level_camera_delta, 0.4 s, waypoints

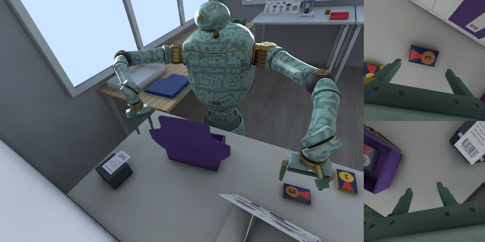R -277 597 660, 6 98 -20, -95 0 -30, 60. L 323 644 348, 0 100 0, -92 0 40, 109. Base. Camera 1508, -10 65 75, 99 15 0

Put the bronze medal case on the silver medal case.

R500500500 L500570492500501500500
